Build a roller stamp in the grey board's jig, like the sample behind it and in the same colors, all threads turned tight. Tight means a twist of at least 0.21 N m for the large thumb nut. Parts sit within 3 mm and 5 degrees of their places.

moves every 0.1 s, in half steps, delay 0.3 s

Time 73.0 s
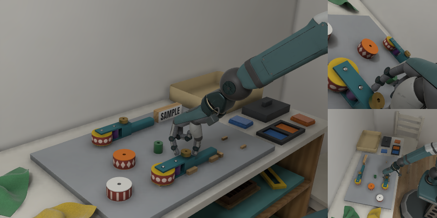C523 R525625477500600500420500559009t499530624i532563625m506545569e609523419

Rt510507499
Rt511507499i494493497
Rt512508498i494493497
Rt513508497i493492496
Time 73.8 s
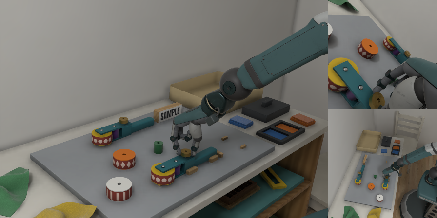C523 R525625477500600500420500559008t505531625i524562625m506545569e609523419

Rt504500499i498501500
Rt503497499i500504500
Rt501497500i500504500
R500500500t496499500i505502500
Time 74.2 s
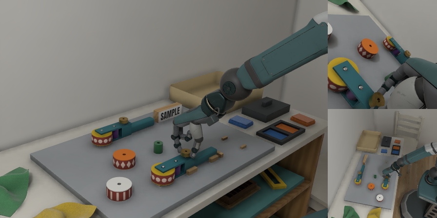C523 R525625477500600500420500559012t514527625i515565625m506545569e609523419

Rt488502500i511499500
Rt484506500i515494500
Rt486508500i512493500
Rt495509500i505492499
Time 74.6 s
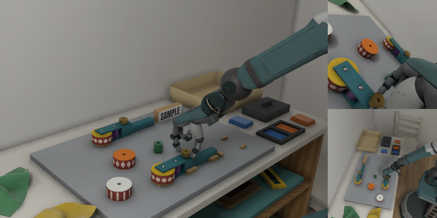C523 R525625477500600500420500559017t515524624i516569625m506545569e609523419

Rt504511499i497490498
Rt509512499i493488497
Rt511508500i494491498
Rt511507500i495492498
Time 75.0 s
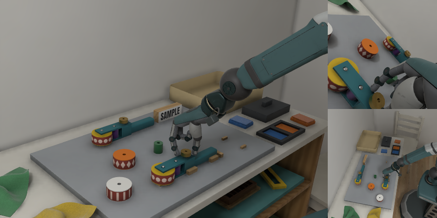C523 R525625477500600500420500559006t498532624i532562625m506545569e609523419

Rt511507499i495493497
Rt511508498i494493497
Rt512508497i493493496
Rt512509497i493492496
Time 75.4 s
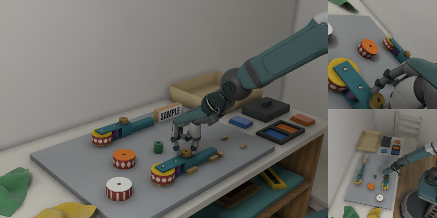C523 R525625477500600500420500559003t502533625i528559625m506545569e609523419

Rt512510496i494491496
Rt511512496i495490496
Rt509513496i497489497
Rt505500500i498501500
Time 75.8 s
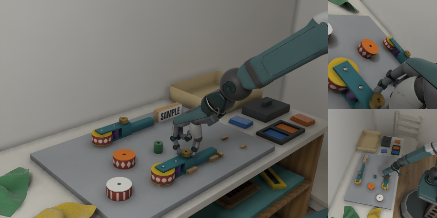C523 R524625477500600500420500559009t508530625i522563625m506545569e609523419

Rt503498500i499504500
Rt502496500i499505500
Rt498497500i502503500
Rt491500500i509500500
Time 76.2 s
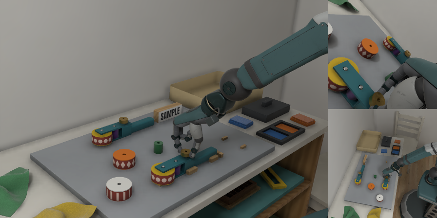C523 R525625477500600500420500559011t515528624i515565625m506545569e609523419

Rt485504500i514496500
Rt484508500i514493500
Rt491509499i508492499
Rt501510499i500491499
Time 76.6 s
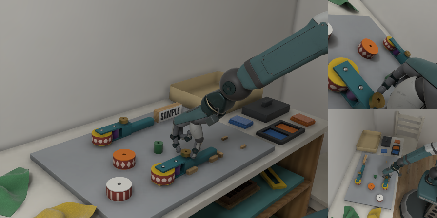C523 R525625477500600500420500559017t513525625i518569625m506545569e609523419

Rt508512499i494489498
Rt510511499i494489497
Rt510507500i495493498
Rt511506499i495493497
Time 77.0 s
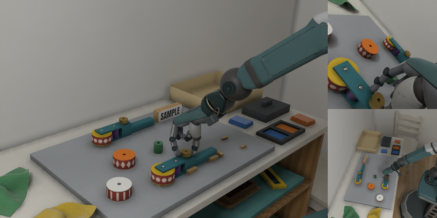C523 R525625477500600500420500559003t499534624i531560625m506545569e609523419

Ri494493497
Rt512507498i494493497
Rt513508497i494493496
Rt513509497i494492496
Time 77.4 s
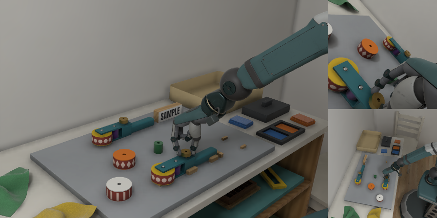C523 R525625477500600500420500559003t502534625i528559625m506545569e609523419

Rt512511496i494491496
Rt511512497i495490497
hold
Rt504499500i498502500
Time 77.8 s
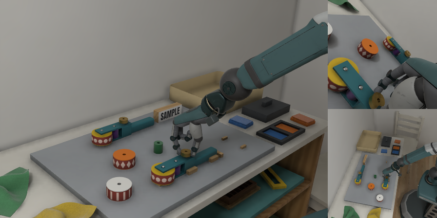C523 R525625477500600500420500559009t508530624i522563625m506545569e609523419

Rt503496499i499505500
R500500500t501496499i501505500
Rt494498500i506502500
Rt487502500i512498500
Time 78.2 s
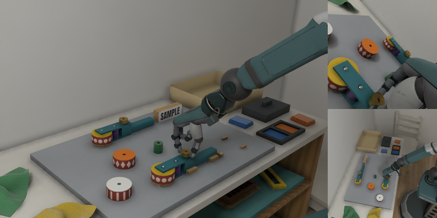C523 R525625477500600500420500559012t515528625i515565625m506545569e609523419

Rt484507500i515493500
Rt488509500i511492500
Rt497510500i503491499
Rt505511499i496490498
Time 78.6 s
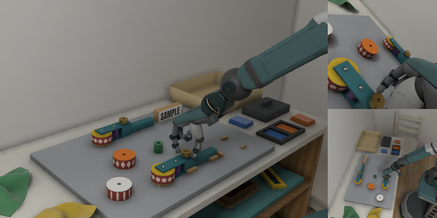C523 R525625477500600500420500559017t510525624i521568625m506545569e609523419

Rt509512499i493488497
Rt510507500i494492498
Rt511507499
Ri495493497
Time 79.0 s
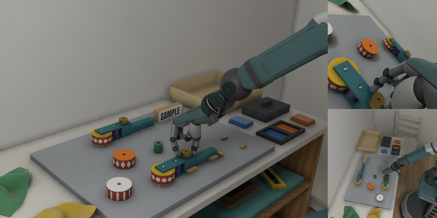C523 R525625477500600500420500559002t500534624i530559625m506545569e609523419

Rt512508498i494493496
Rt512508497i493493496
Rt513509497i493492496
Rt513510497i494491497
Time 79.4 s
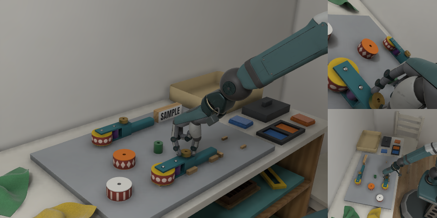C523 R525625477500600500420500559004t503533625i527559626m506545569e609523419

Rt512512497i495490497
Rt510513496
Rt505500499i498501499
Rt503497499i499504499
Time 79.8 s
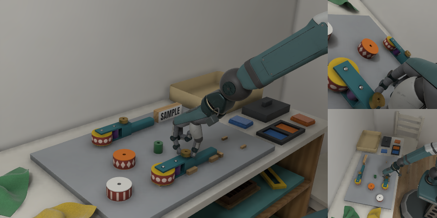C523 R524625477500600500420500559011t509528625i520564625m506545569e609523419

Rt501497500i499504500
Rt496498500i503503500
Rt489501500i510499500
Rt484505500i514495500
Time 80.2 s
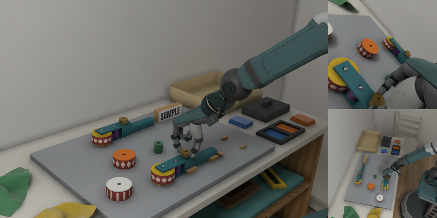C523 R525625477500600500420500559014t516526624i515567625m506545569e609523419

Rt485508500i513493500
Rt493509500i506492500
Rt503510499i499490498
Rt509512499i494488497
